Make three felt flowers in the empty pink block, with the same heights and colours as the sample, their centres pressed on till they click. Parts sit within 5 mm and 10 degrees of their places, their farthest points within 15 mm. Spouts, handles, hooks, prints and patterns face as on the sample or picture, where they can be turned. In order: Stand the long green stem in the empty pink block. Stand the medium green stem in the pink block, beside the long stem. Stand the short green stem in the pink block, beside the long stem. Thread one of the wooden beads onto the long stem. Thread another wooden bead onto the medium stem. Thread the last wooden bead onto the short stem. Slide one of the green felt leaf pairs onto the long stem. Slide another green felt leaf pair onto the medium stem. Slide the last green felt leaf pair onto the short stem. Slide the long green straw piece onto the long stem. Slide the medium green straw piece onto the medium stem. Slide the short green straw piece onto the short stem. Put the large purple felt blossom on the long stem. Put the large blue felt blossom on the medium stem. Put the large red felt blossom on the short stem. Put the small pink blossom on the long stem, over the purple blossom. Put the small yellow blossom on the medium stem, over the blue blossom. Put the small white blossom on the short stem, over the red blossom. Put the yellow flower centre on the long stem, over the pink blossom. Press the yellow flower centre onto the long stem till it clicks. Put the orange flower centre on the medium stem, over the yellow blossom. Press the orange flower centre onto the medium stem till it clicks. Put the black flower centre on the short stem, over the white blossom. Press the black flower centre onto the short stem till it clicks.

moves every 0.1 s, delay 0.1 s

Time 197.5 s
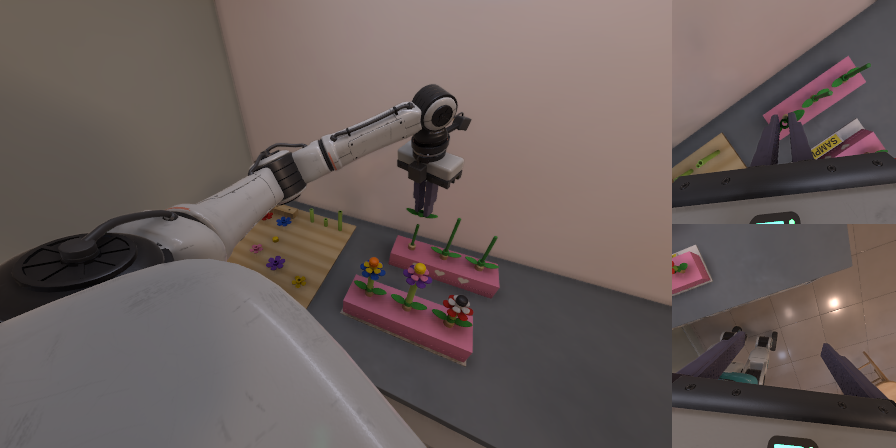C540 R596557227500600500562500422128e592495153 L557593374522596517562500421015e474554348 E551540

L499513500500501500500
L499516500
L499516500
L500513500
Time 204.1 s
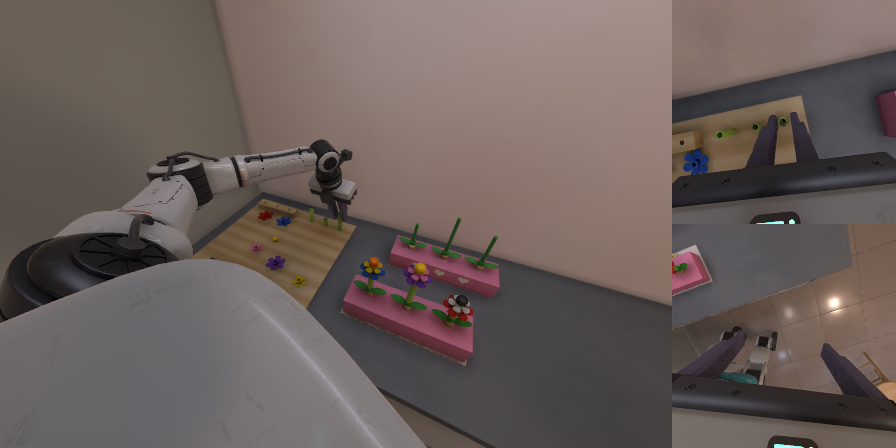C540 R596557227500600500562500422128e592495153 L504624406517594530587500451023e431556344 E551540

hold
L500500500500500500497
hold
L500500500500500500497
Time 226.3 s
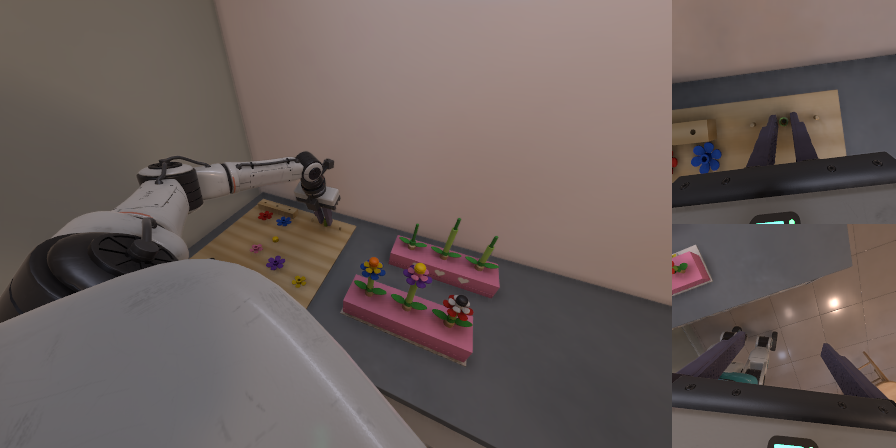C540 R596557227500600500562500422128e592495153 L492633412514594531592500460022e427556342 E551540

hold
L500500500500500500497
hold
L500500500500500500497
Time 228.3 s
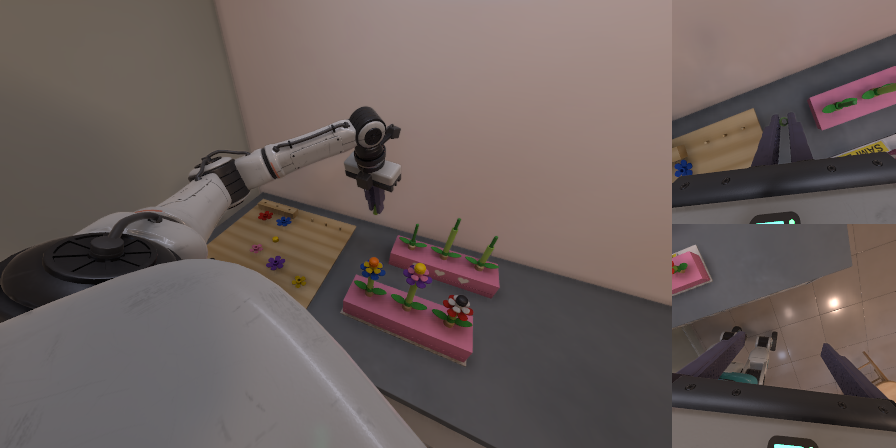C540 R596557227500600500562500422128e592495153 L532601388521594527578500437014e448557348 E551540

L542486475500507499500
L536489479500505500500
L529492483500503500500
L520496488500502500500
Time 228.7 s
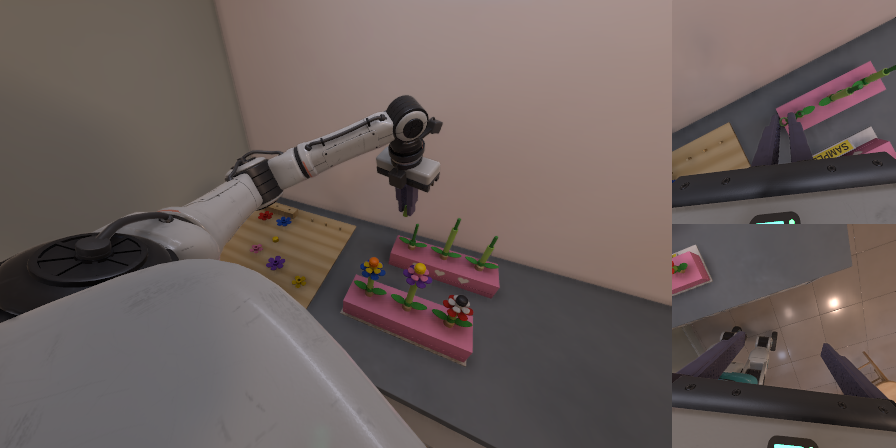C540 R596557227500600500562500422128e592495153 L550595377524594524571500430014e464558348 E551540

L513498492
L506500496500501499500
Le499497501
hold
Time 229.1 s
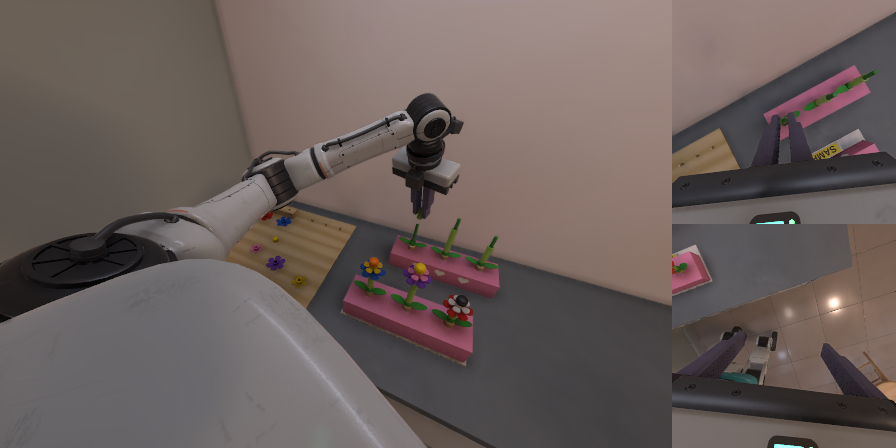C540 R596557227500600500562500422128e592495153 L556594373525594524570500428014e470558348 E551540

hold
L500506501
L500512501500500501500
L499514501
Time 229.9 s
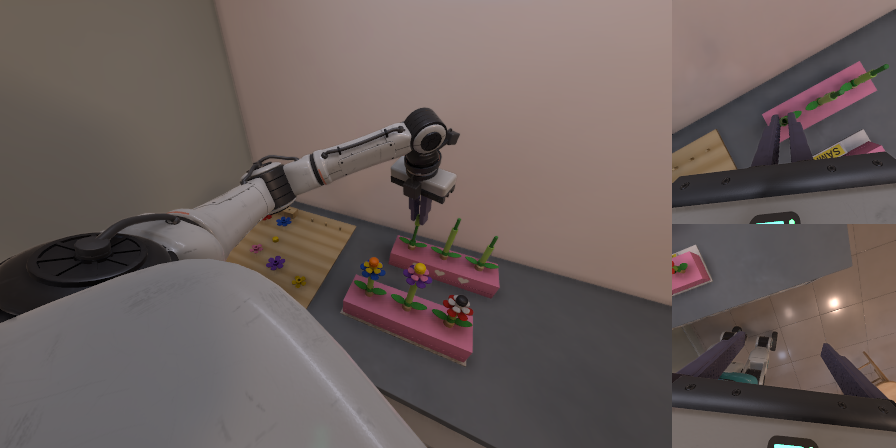C540 R596557227500600500562500422128e592495153 L556600373525594524569500428014e469560347 E551540

L500525500
L500526500
L500523500
L500517500e497504499
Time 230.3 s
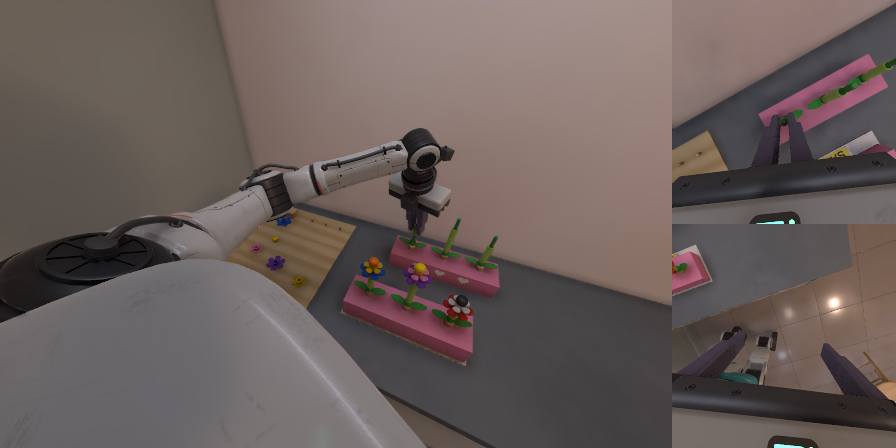C540 R596557227500600500562500422128e592495153 L556610373525594524569500428014e467563346 E551540

L500511500e498501500
L500505500
L500502500
hold
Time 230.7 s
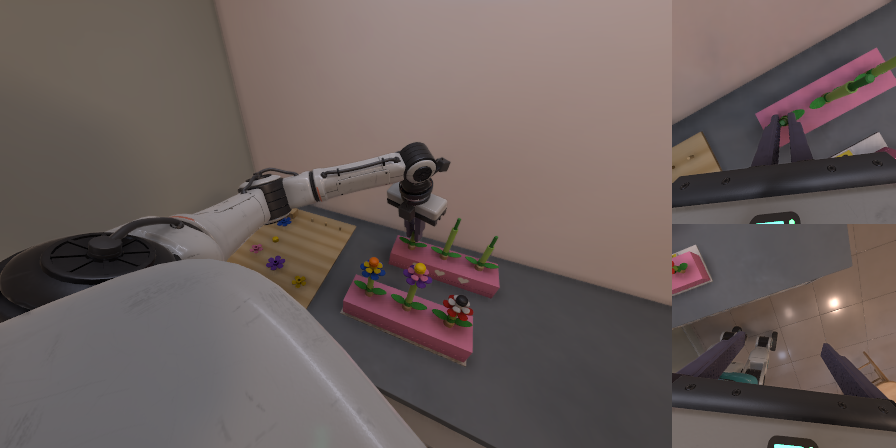C540 R596557227500600500562500422128e592495153 L556615374525594524570500428014e466565346 E551540

hold
L500500500500500500510
hold
hold
hold
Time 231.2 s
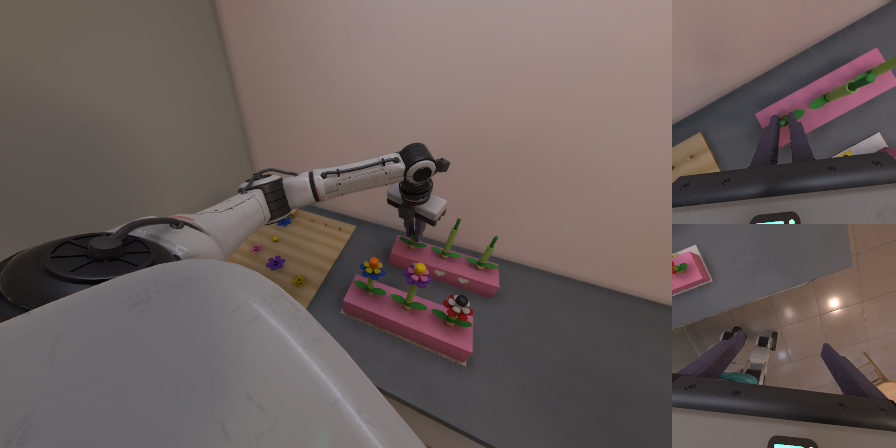C540 R596557227500600500562500422128e592495153 L556615374525594524570500428024e466565346 E551540

L500499499
L497495497
L493490494
L489485490
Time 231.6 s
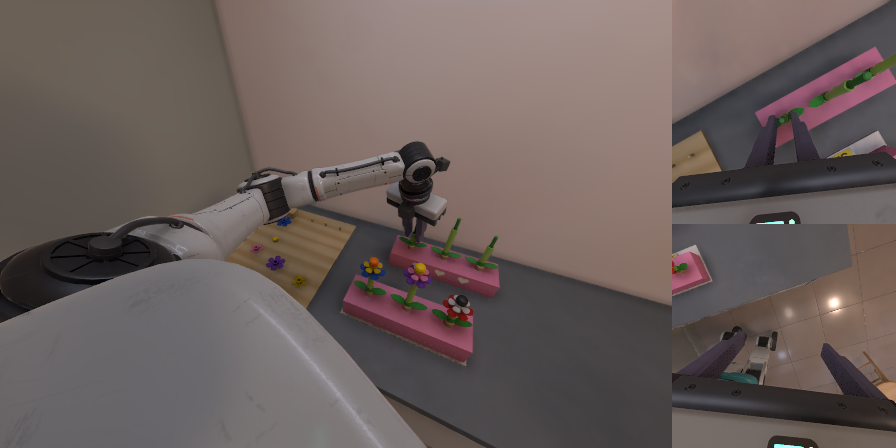C540 R596557227500600500562500422128e592495153 L555614373525594524570500428024e466565346 E551540

L484481487500499500500
L475483488500497500500
L464488493499494501500
L455494497499491501500
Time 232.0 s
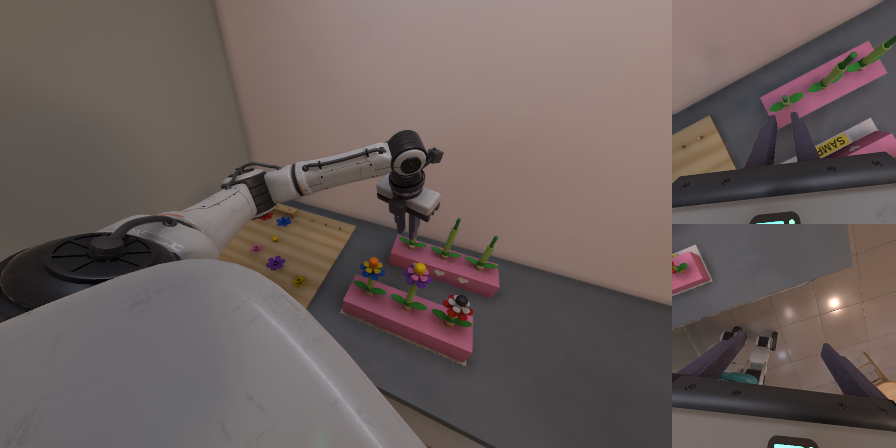C540 R596557227500600500562500422128e592495153 L546606368524594525572500430024e459562347 E551540

L450499499499489501500
L447503501499488501500
L447506501498487501500
L448509501498485501500
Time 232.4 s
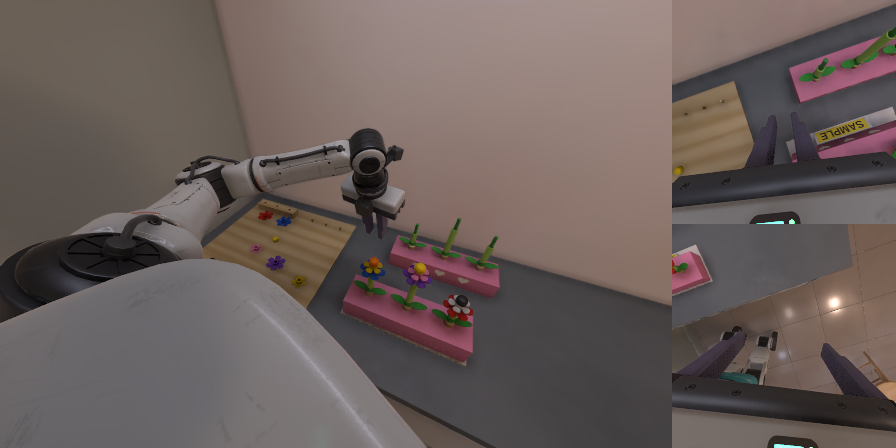C540 R596557227500600500562500422128e592495153 L524606368519594528582500443024e441559346 E551540

L448510502498484501500
L448511501498485501500
L448512501498485501500
L448513500498484501500
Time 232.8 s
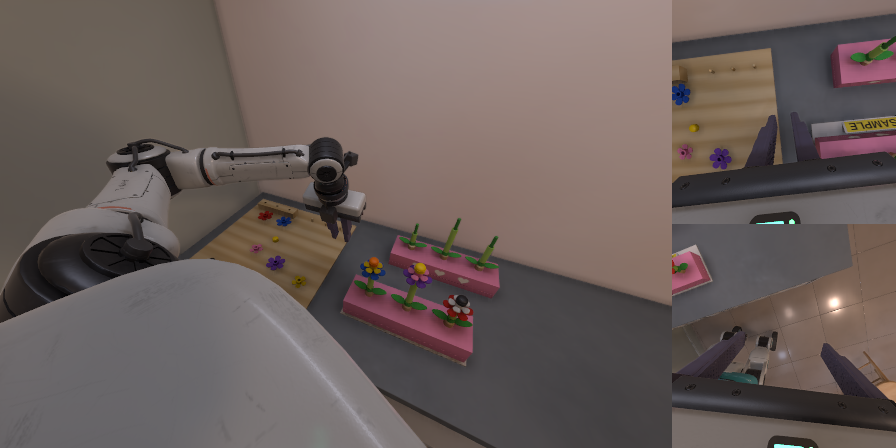C540 R596557227500600500562500422128e592495153 L502611368512595529593500464024e421548340 E551540

L449514500499484501500
L449514501499486501500e475464478
L449514501498487500500
L451514500498488500500
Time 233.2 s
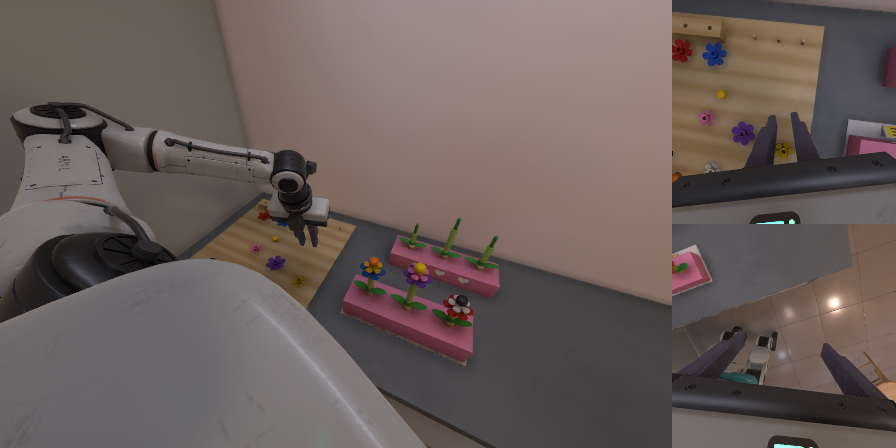C540 R596557227500600500562500422128e592495153 L479617369504596529599500486024e408532332 E551540

L453514500499489500500
L460513500500492500500
L469511500500494501500
L479508500499496501500
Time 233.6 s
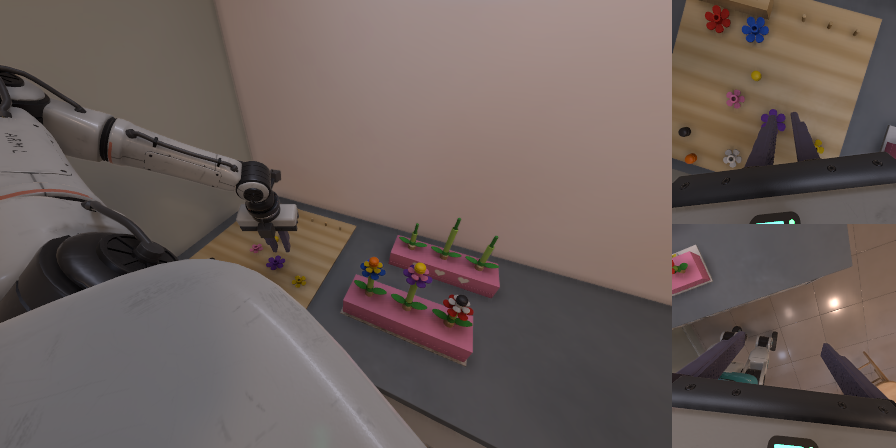C540 R596557227500600500562500422128e592495153 L460622368500596528600499500024e402519323 E551540

L487506500
L494504500
hold
hold
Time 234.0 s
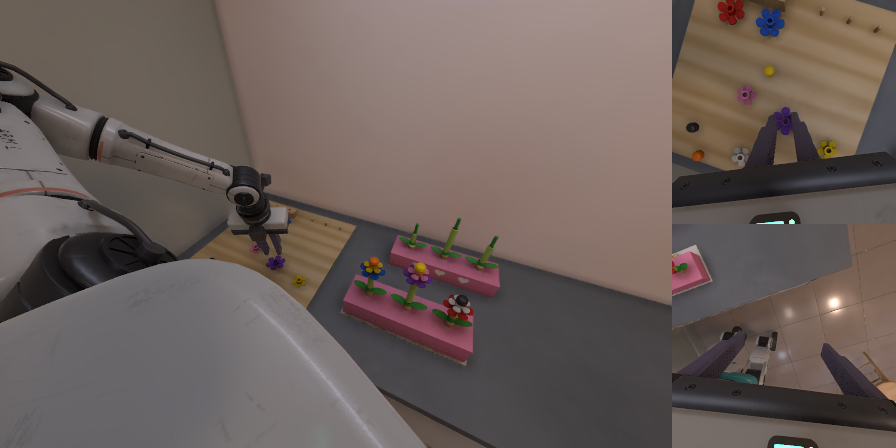C540 R596557227500600500562500422128e592495153 L455625369499596528600500503024e402517321 E551540

hold
hold
L501507500
L501514500
L500517500
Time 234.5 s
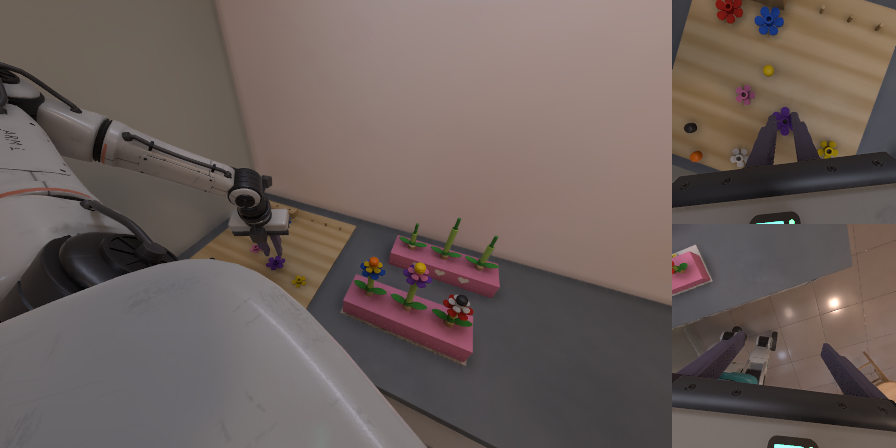C540 R596557227500600500562500422128e592495153 L456627368499596527600500503024e402518321 E551540

L499517500500499500497
L500513500
L500509500
L500504500
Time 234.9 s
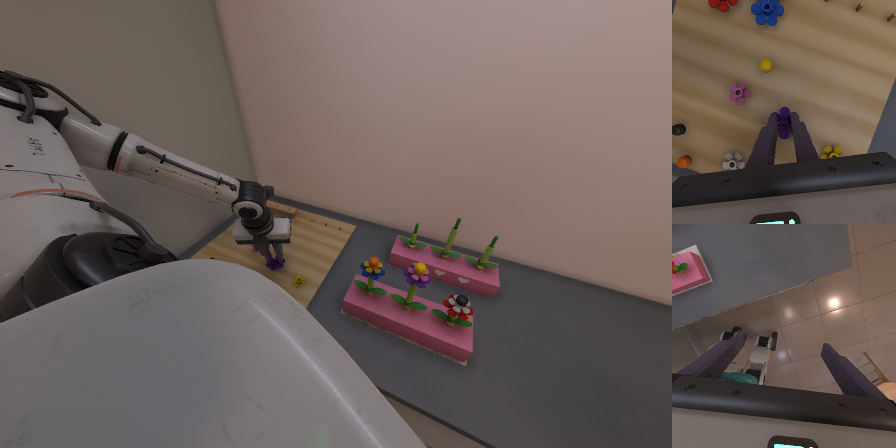C540 R596557227500600500562500422128e592495153 L456633368499596527600500504021e403521324 E551540

L500501500501500500497
hold
L500500500500500500497
hold
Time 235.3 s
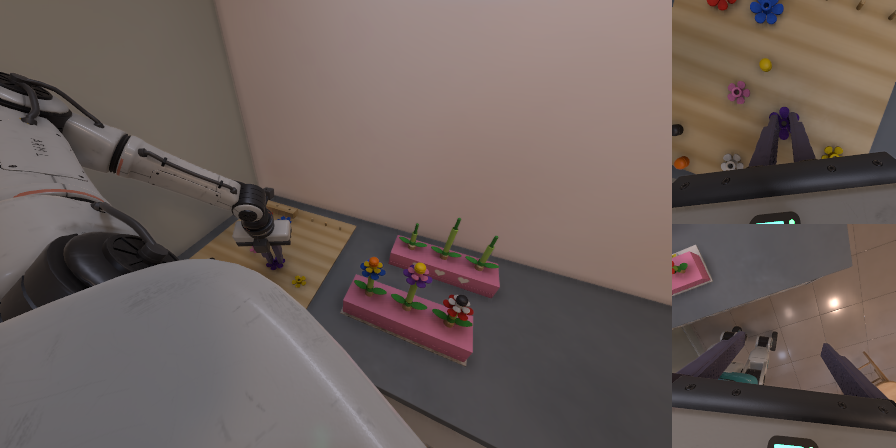C540 R596557227500600500562500422128e592495153 L456634368499596528600500504016e404522325 E551540

L500500500500500500497
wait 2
L500493500500501500508
L502486500
L511478500500502500500
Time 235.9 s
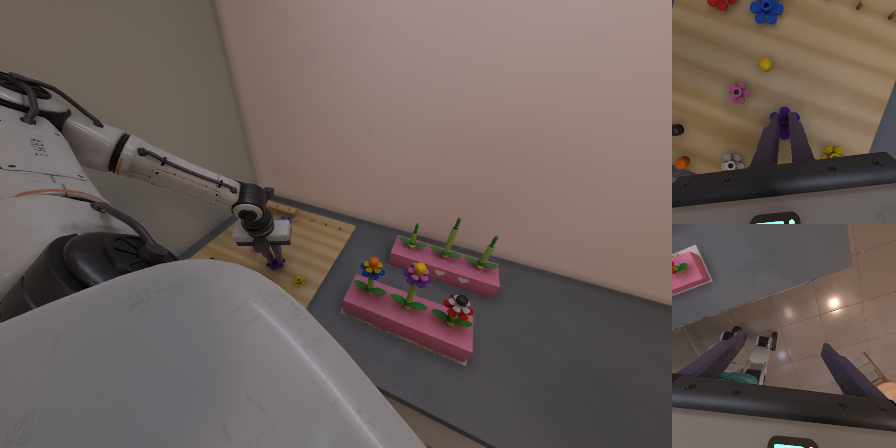C540 R596557227500600500562500422128e592495152 L456633368499596528600500503016e403521324 E551540

L523473499500504500500
L533471499500506500500
L541471498499507500500
L546472498499508500500
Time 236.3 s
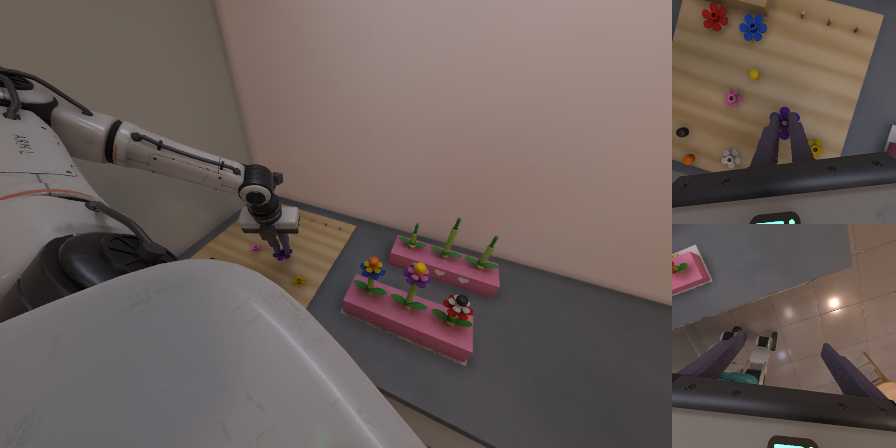C540 R596557227500600500562500422128e592495153 L465622368501596528600500497016e403521324 E551540

L547473499500509500500
L547474499501510499500
L548476499500511499500
L549477499500511500500
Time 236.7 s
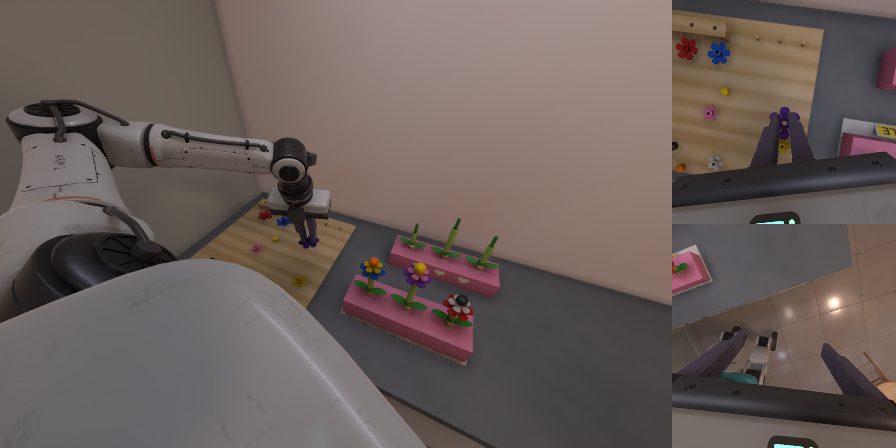C540 R596557227500600500562500422128e592495153 L485610367505596527599500484016e409533332 E551540

L549477498500511500500e540540524
L549478498501512500500e545532521
L549478499501512500500e551524519
L550479498500512500500e552520515
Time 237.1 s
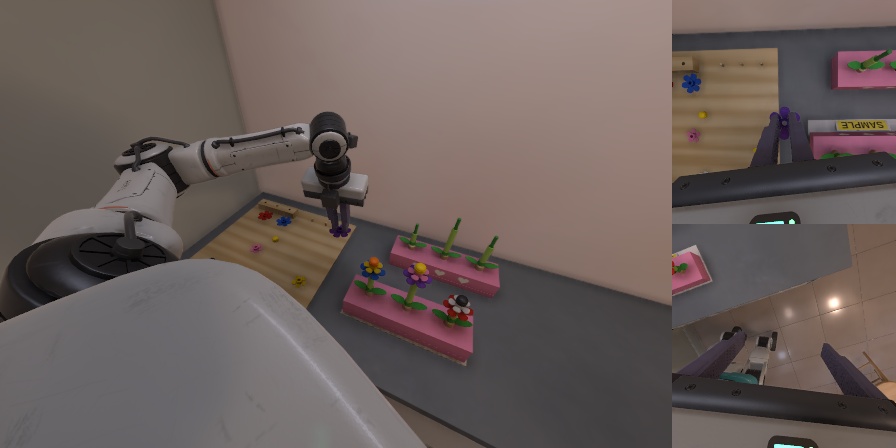C540 R596557227500600500562500422128e592495153 L506600366510596526594500467016e426550343 E551540

L550479498500512500500e553512512
L550480498501512500500e550502509
L550480498501511499500e546491507
L550479498500511499500e543482505
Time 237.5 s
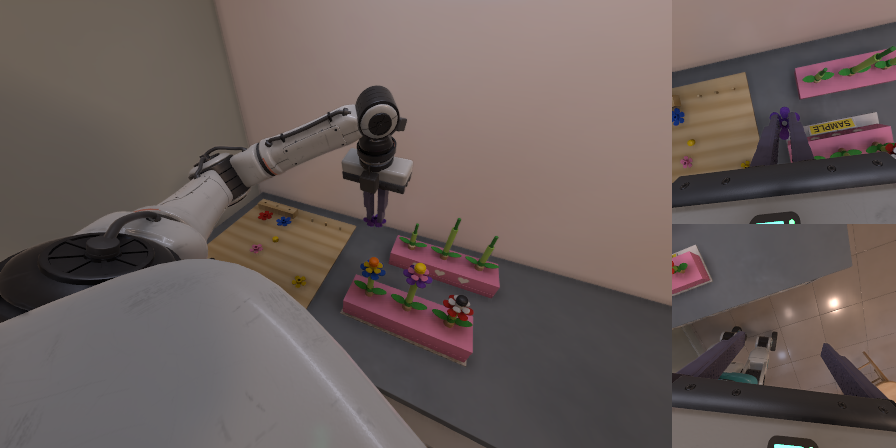C540 R596557227500600500562500422128e592495153 L528590366513596524587500450016e450555348 E551540

L550480499500511499500e543483502
L550480498501510499500e546486498
L550481498501510499500
L549481498501509499500
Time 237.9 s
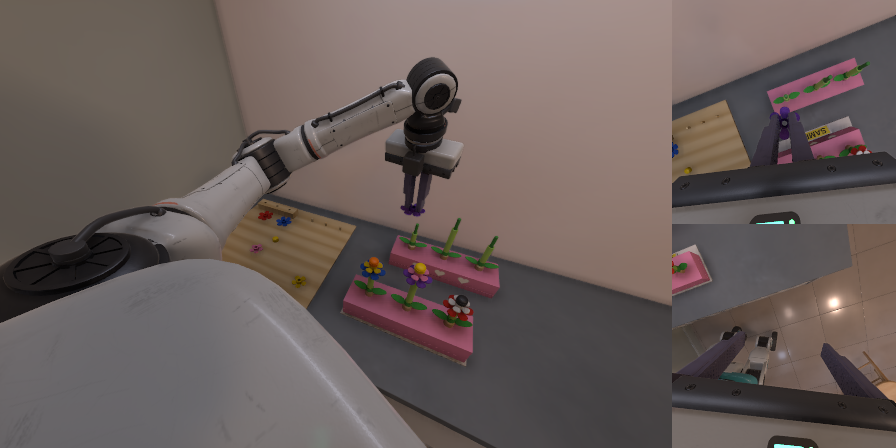C540 R596557227500600500562500422128e592495153 L550581365517596521578500437016e470548349 E551540

L547483499501507499500
L541486499500505499500
L533489499500504499500
L523494500501503499500
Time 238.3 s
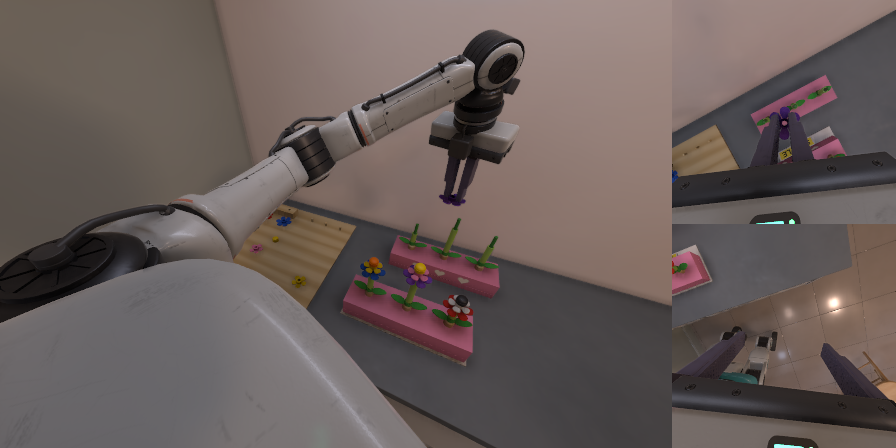C540 R596557227500600500562500422128e592495153 L570574364520596519570500429016e489542344 E551540

L514498500
L507499500
hold
hold
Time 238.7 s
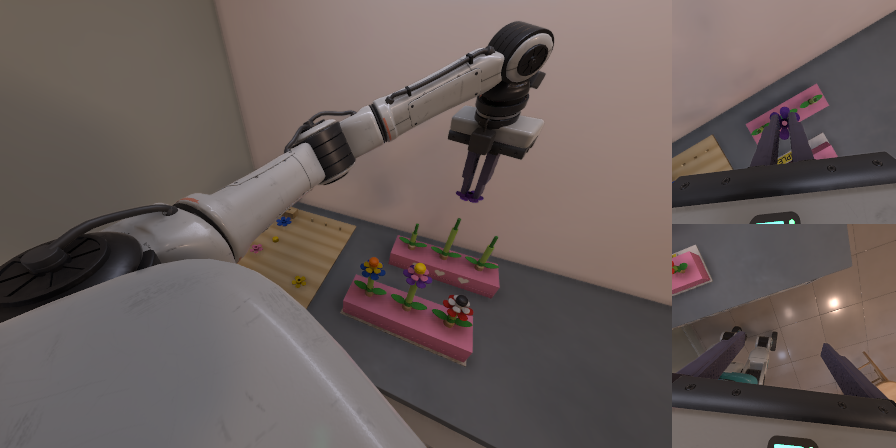C540 R596557227500600500562500422128e592495153 L577572364521596519568500427016e495539341 E551540

hold
L500507501
L500514501
L500522501
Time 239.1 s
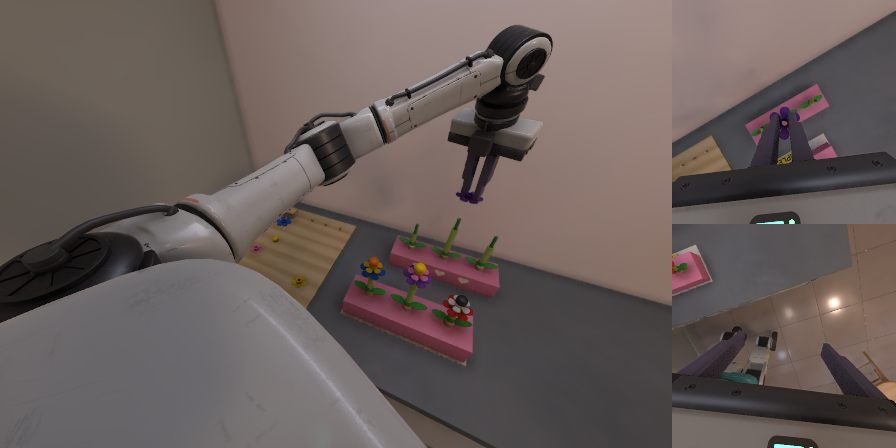C540 R596557227500600500562500422128e592495153 L577574364521596519568500427016e495540341 E551540

L500527501
L500526500
L500521500
L500515500
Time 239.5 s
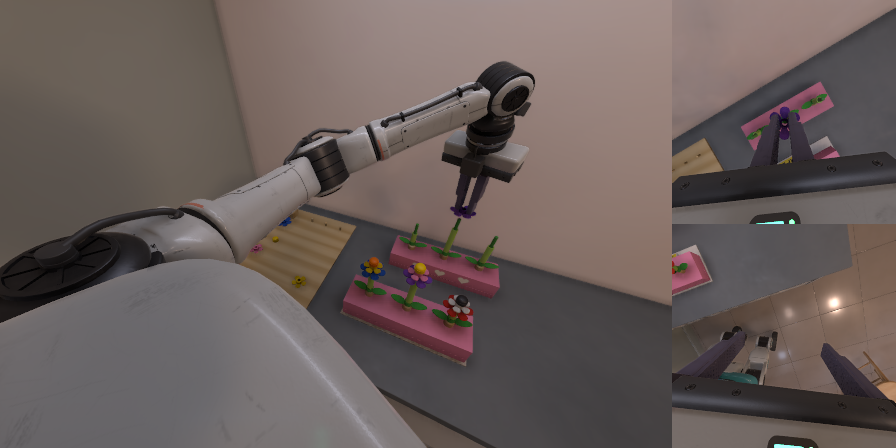C540 R596557227500600500562500422128e592495153 L577585364521596519568500427016e493546342 E551540

L500510500
L500509500
L500510500
L500513500e497504501
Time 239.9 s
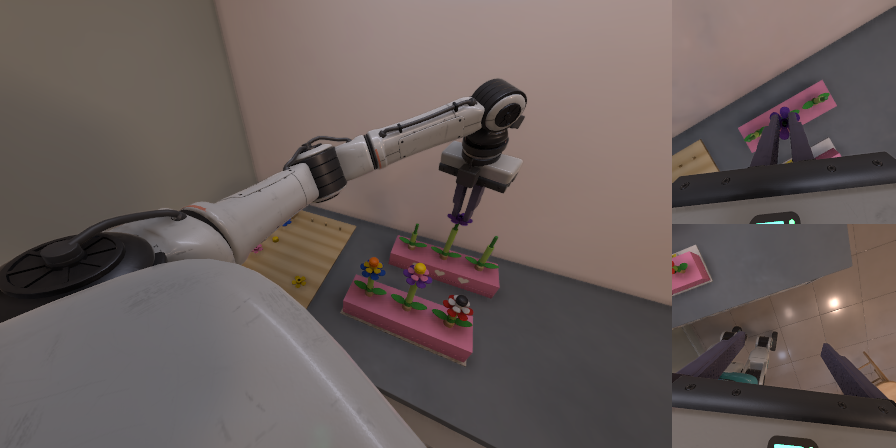C540 R596557227500600500562500422128e592495153 L577590364521596519568500427016e492549342 E551540

L500516500e497505501
L500514500e499506500
L500510500e498505500
Le500502500
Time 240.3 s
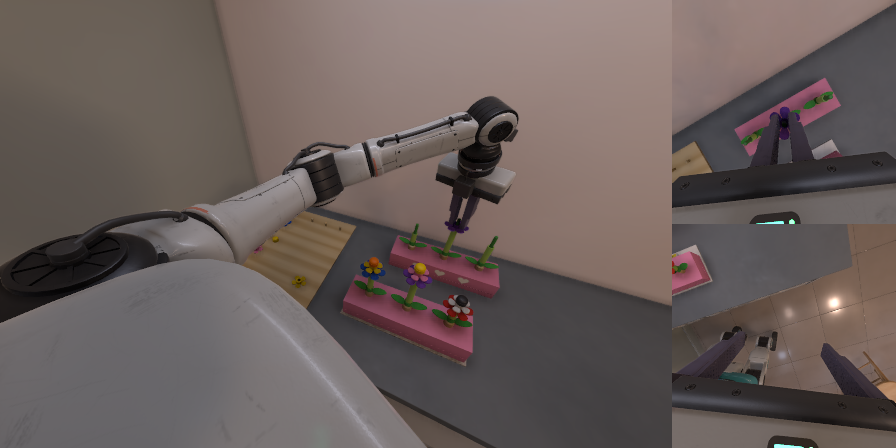C540 R596557227500600500562500422128e592495153 L577596364521596519568500427016e491551342 E551540

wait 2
L500501500
L500501500500500500510
L500500500
hold
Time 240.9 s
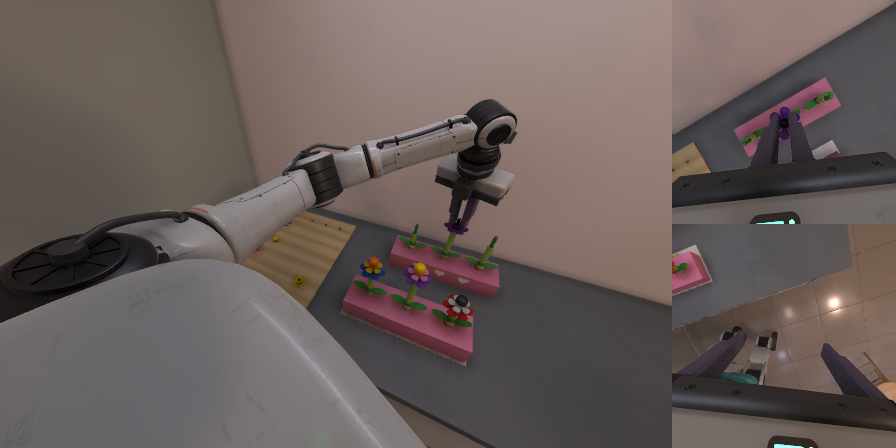C540 R596557227500600500562500422128e592495153 L577596364521596519568500427016e491552342 E551540

hold
L500499499
L496495497
L492489493
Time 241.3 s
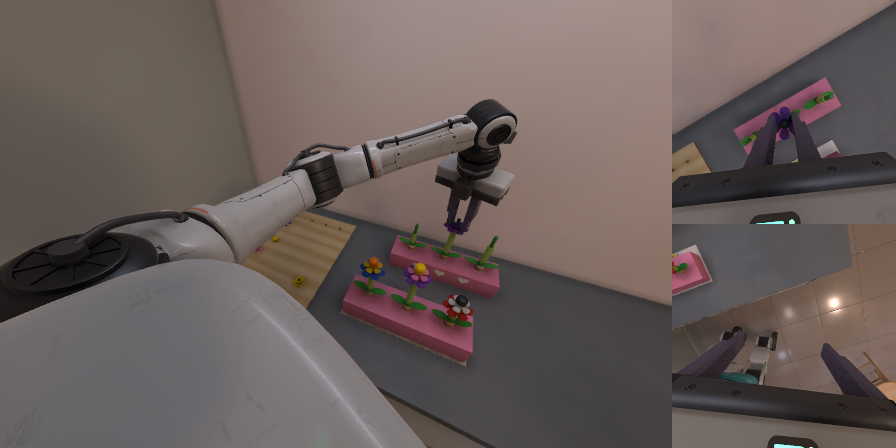C540 R596557227500600500562500422128e592495153 L577596364521596519568500427026e491552342 E551540

L488484490
L485482490
L477486496
L468491506499499501500
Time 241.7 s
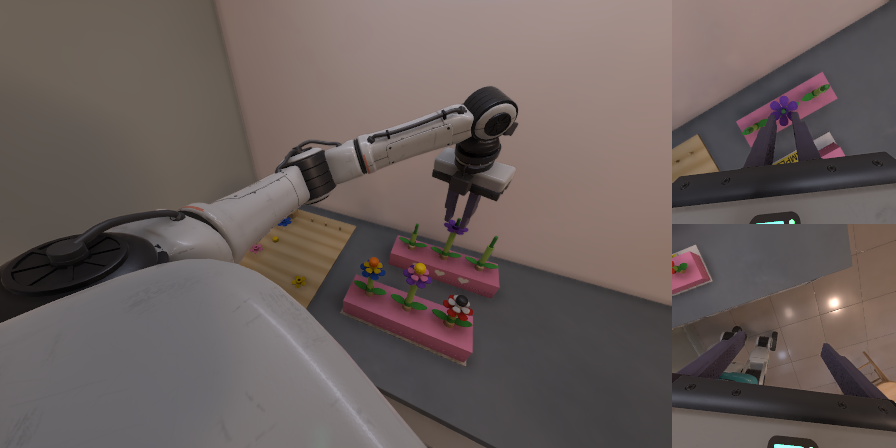C540 R596557227500600500562500422128e592495153 L572590360521596520568500427026e487551344 E551540

L459498515499498501500
L454502522500497500500e457501510
L451506524500497500500e453501508
L451507525499496501500e455499505
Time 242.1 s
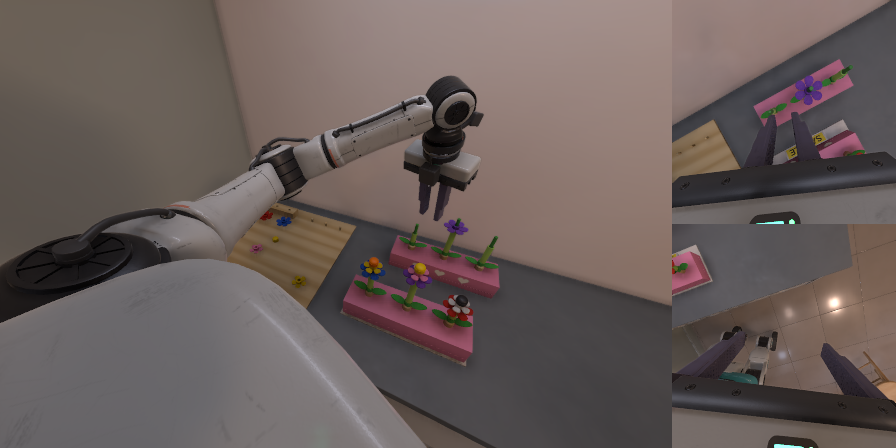C540 R596557227500600500562500422128e592495152 L555588366520596520570500429026e472552348 E551540

L452509525499496501500
L452510525500496500500
L451511525500496500500
L452512525500495501500
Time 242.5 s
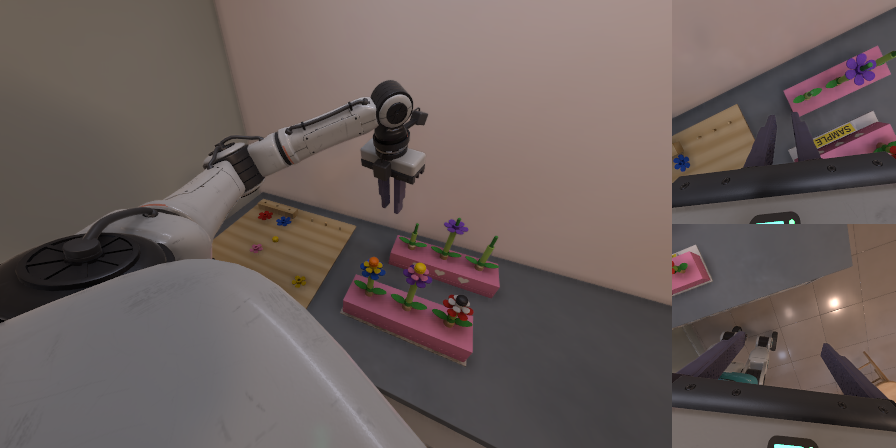C540 R596557227500600500562500422128e592495153 L534592377519596521574500433026e451551349 E551540

L453513525500495501500
L453513525500496500500
L452514525500495500500
L452514524500495500500
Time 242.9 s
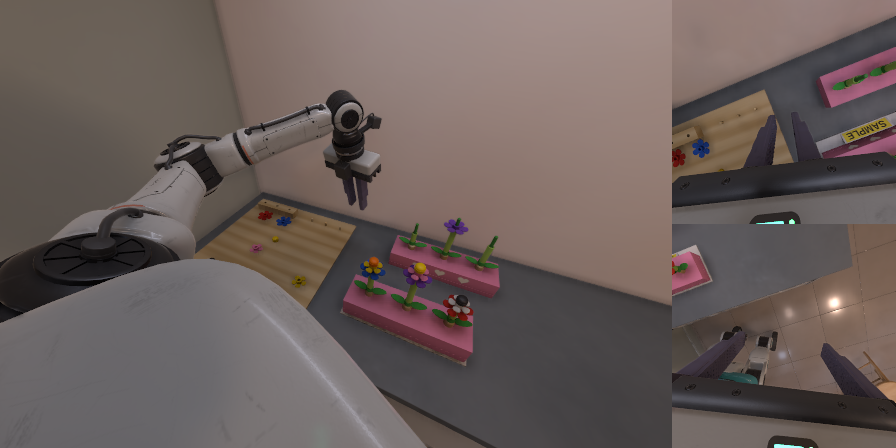C540 R596557227500600500562500422128e592495153 L513597388517596522579500438026e434549346 E551540

L453515524500495500500
L453516524500495501500
L453517524500496501500
L453518524500496500500
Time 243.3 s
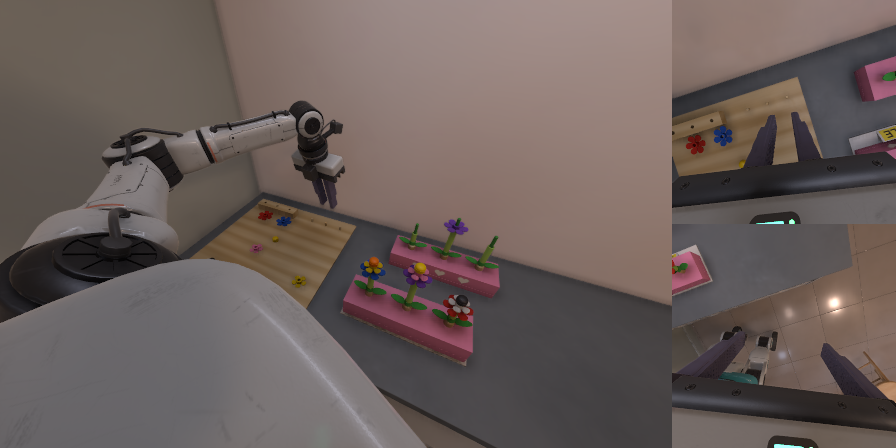C540 R596557227500600500562500422128e592495153 L493604398516596523583500444026e420545340 E551540

L453519523500496500500
L454520522500496500500
L455521522500497500500
L457522521500497501500
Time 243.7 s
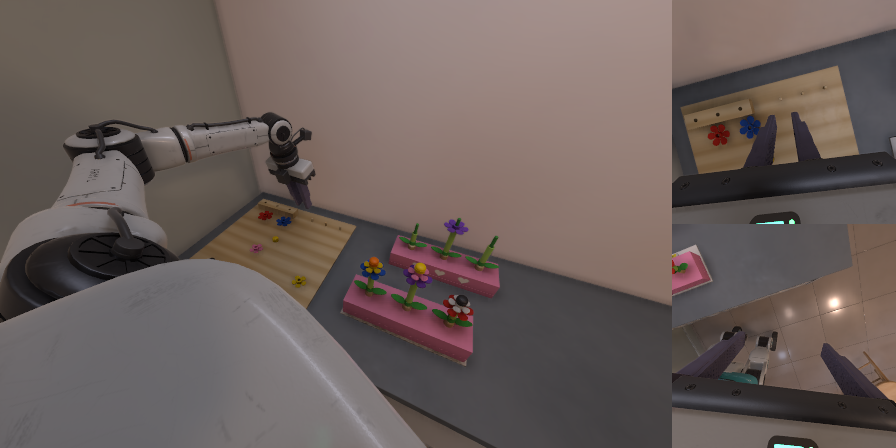C540 R596557227500600500562500422128e592495153 L472612409515596523586499449026e414540336 E551540

L465522518500497501500
L473520513
L483516508501499500500
L492512504501499500500
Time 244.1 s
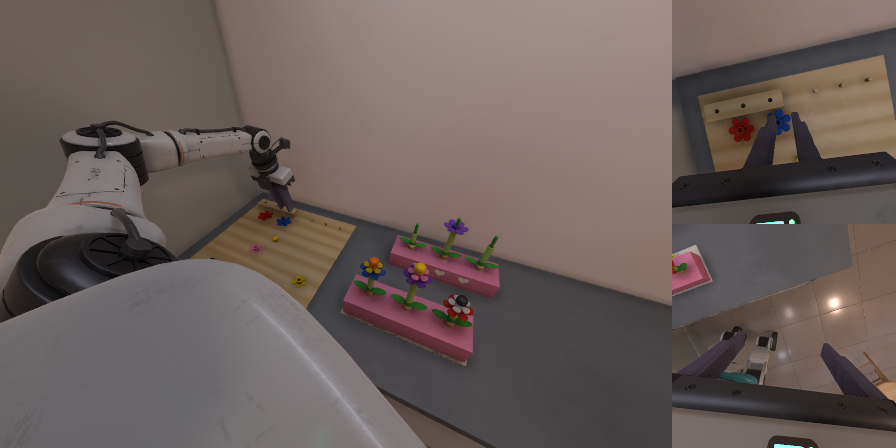C540 R596557227500600500562500422128e592495152 L457622416513596523588500452026e413540336 E551540

L497507501
hold
L500500500
hold
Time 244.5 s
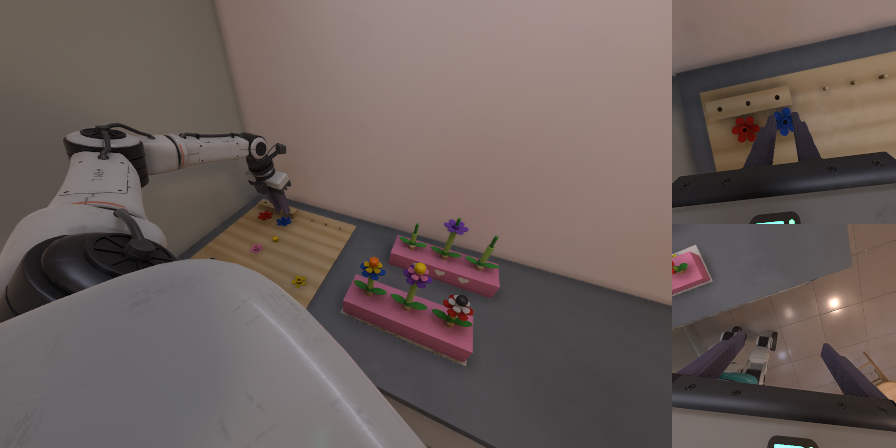C540 R596557227500600500562500422128e592495153 L454625418513596524588500453026e413541336 E551540

L500501500
L500506500
L500513499
L500517499
L500517500500500500497
